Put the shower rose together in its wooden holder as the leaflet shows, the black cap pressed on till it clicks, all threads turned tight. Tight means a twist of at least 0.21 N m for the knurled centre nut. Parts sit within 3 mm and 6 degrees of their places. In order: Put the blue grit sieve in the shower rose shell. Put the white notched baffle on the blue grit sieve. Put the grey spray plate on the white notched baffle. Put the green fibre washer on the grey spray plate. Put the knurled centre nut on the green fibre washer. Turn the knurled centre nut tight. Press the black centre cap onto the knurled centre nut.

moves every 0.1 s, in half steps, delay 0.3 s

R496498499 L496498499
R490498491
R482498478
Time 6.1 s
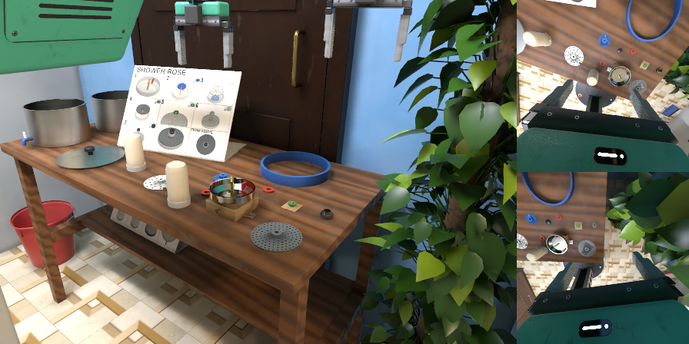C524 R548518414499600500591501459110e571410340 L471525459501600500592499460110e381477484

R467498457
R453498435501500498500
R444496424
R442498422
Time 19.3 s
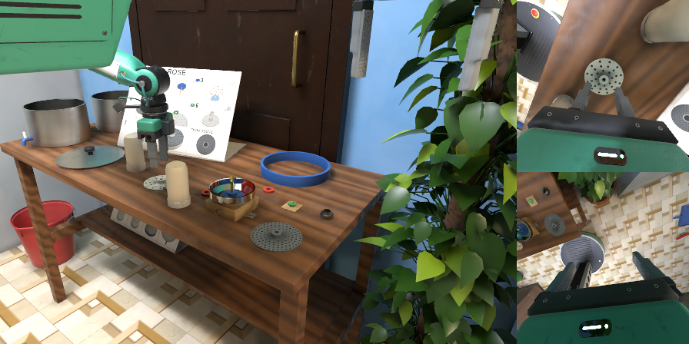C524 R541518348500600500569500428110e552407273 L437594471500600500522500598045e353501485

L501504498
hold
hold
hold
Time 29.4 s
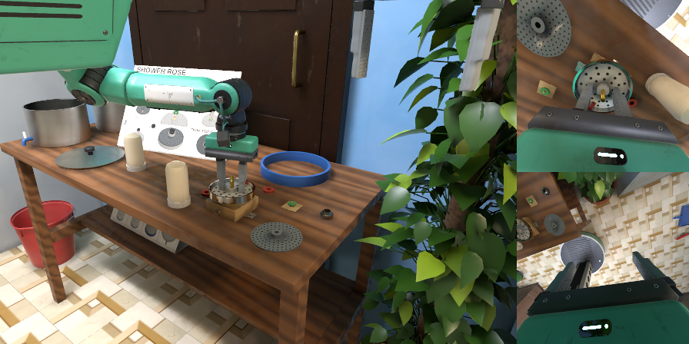C524 R541518347500600500569500428110e552407273 L488591436500600500404500528038e400536469

L537442453
L561494422500500500503
L572532407
L572548407
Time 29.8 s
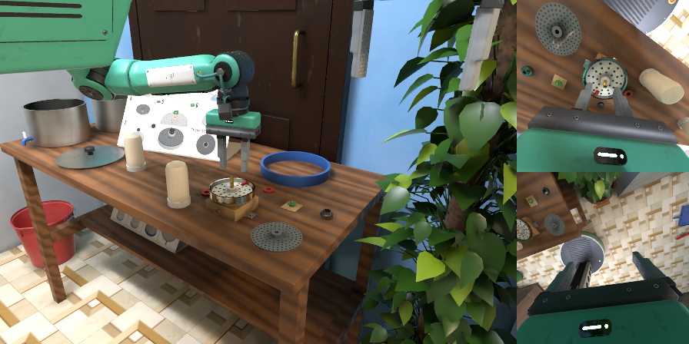C524 R541518347500600500569500428110e552407273 L491577432500600500404500528041e407534470

L568556414
L559556422
L538554449
L516548476501500498503
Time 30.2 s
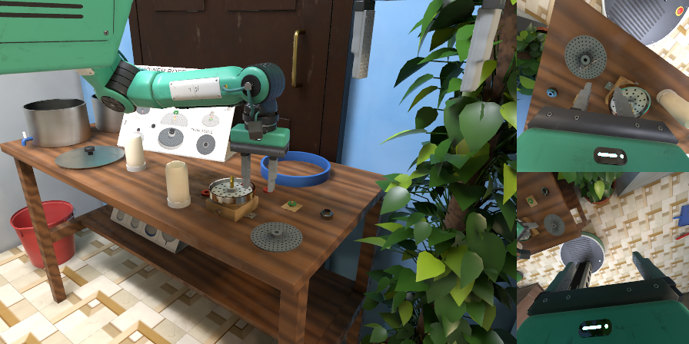C524 R542518347500600500569500428110e552407274 L507586413499600500404500528043e425540456

L502536494
L498522499
L498510501
L498504501
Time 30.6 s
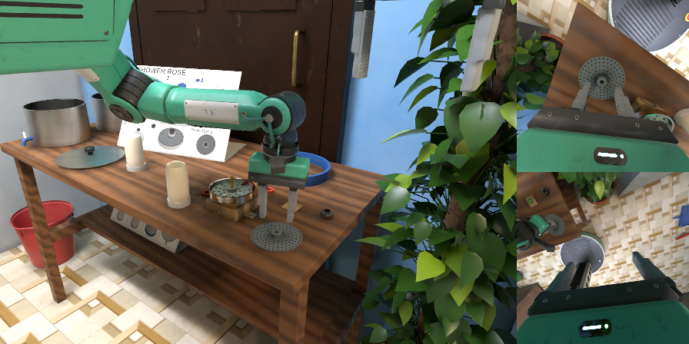C524 R542518347500600500569500428110e552407274 L512596406500600500404500528046e430542449

L498502499
hold
hold
hold
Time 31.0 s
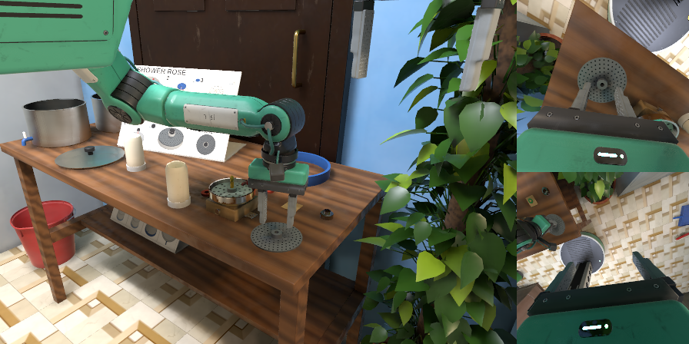C524 R542518347500600500569500428110e552407274 L512598406500600500404500528046e429542449

L498512501
L499528502
L500534500
L500526500500500500460
L498514501500500500460
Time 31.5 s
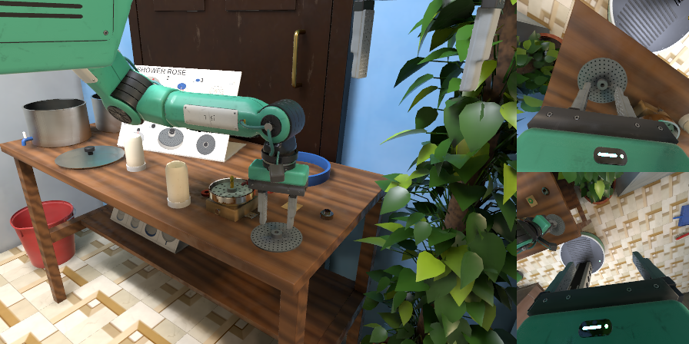C524 R541518347500600500569500428110e552407274 L512600406500600500404500528046e429543448

L498504501500500500460
L498500499500500500475
L498496499
L498480499
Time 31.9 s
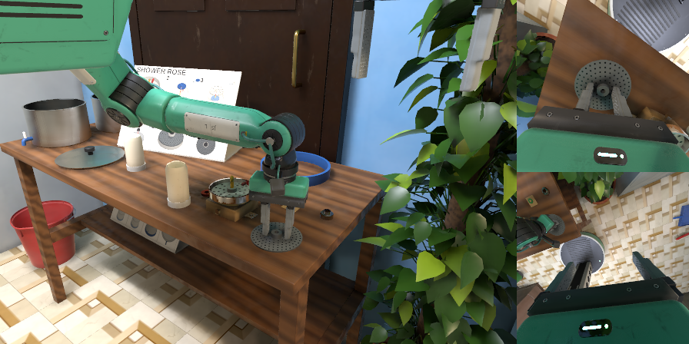C524 R542518347500600500569500428110e552407274 L513604406500600500404500528021e429544447

L497458503
L490430512
L478412523
L459414544
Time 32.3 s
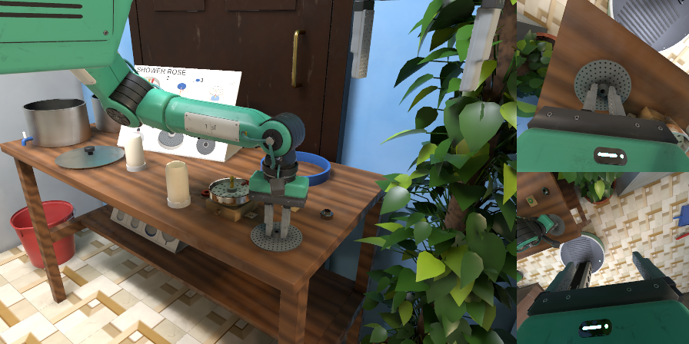C524 R542518347500600500569500428110e552407274 L513602406500600500404500528021e429543448

L442428568e459458581
L429444583e440452593
L425454590
L426464584
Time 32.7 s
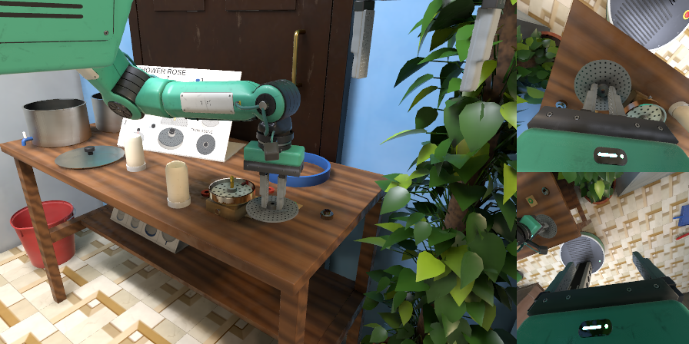C524 R542518347500600500569500428110e552407274 L507586412500600500404500528021e424538459

L434470574
L453492551
L472514529
L488522513
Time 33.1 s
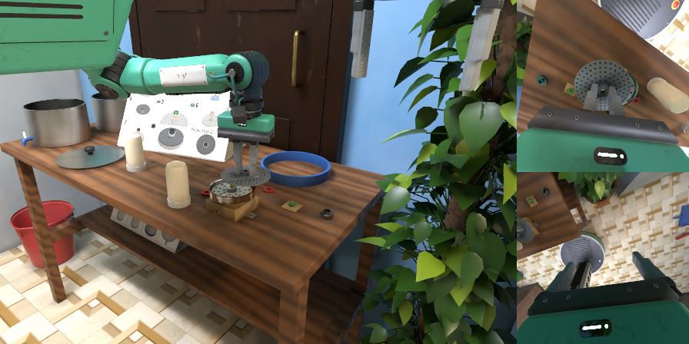C524 R541518348500600500569500428110e552407273 L492577430500600500404500528021e408530473

L496516505
L498508499
L498502499
L498500499
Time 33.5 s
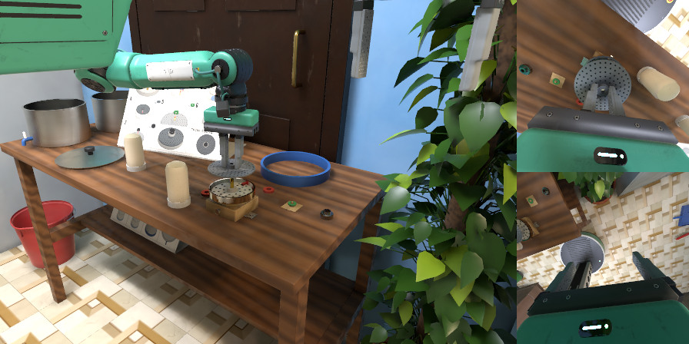C524 R541518347500600500569500428110e552407273 L488579436500600500404500528021e403530475

hold
hold
L498506499
L496514499
L496518499
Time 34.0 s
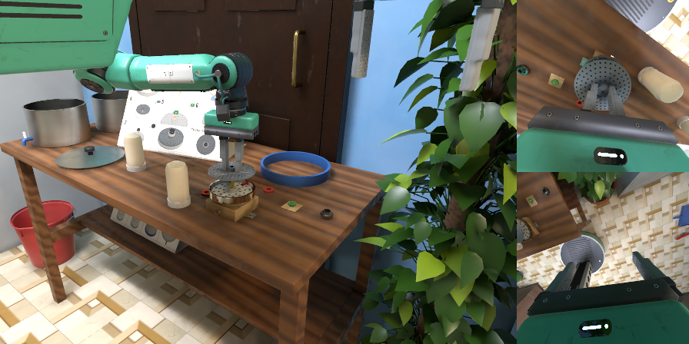C524 R541518347500600500569500428110e552407273 L488580436500600500404500528021e403530475

L498518499
L498524499
L496532499
L496530499
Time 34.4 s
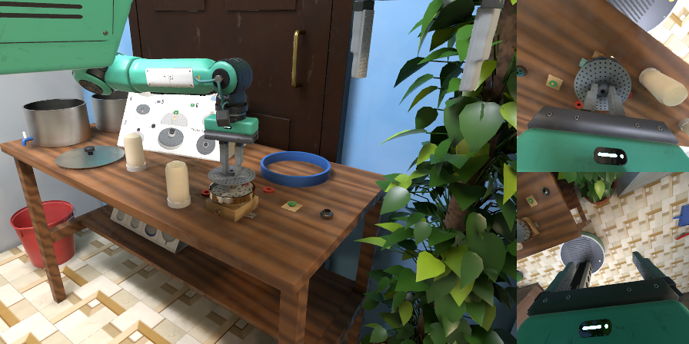C524 R541518347500600500569500428110e552407273 L488583436500600500404500528021e403531474

L498520499
L498508501
hold
hold
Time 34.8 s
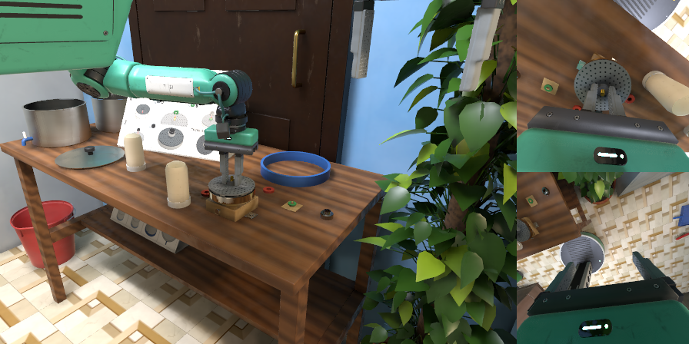C524 R541518347500600500569500428110e552407273 L488589436500600500404500528021e402533472

L498500499500500500517
hold
hold
hold
L498494499
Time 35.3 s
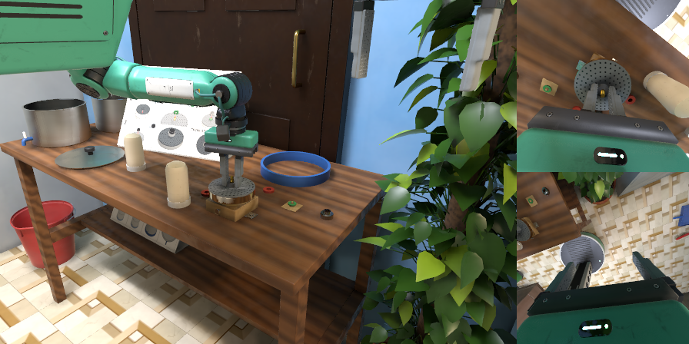C524 R541518347500600500569500428110e552407273 L488590436500600500404500528036e402533472

L498478499
L500458500
L510432503
L526420504500500500503
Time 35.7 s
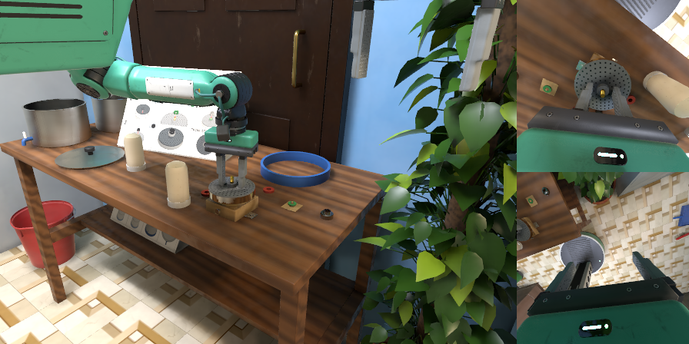C524 R541518347500600500569500428110e552407273 L488588436500600500404500528038e402532473

L561456504
L594506506
L611542507
L611552507501500498500
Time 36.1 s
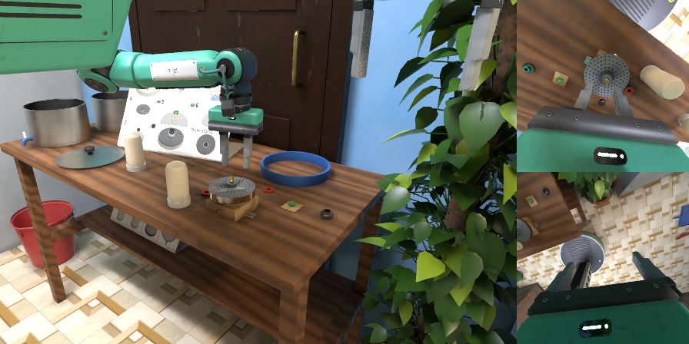C524 R541518347500600500569500428110e552407273 L494576436500600500404500528041e409529474

L599556505
L584556505501500498503
L551550505
L522544504
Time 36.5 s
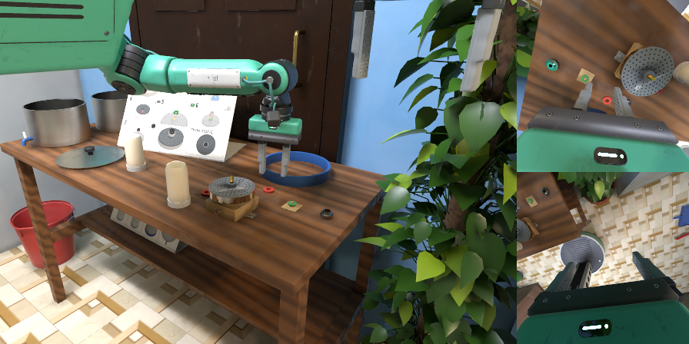C524 R542518347500600500569500428110e552407273 L517586438499600499404499528041e428530466

L501534502
L498520499
L498508499
L498504499
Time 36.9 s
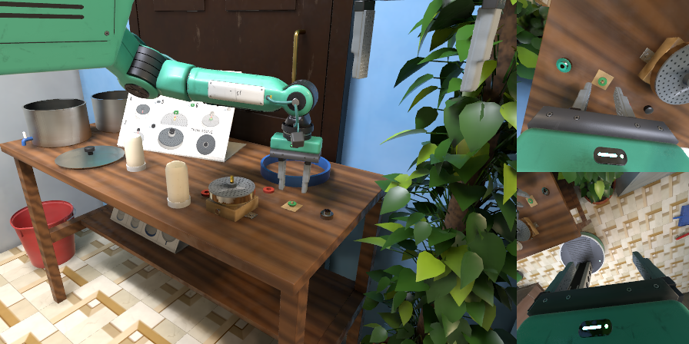C524 R542518347500600500569500428110e552407273 L524595438499600500404499528044e434531461

hold
hold
hold
L498512501
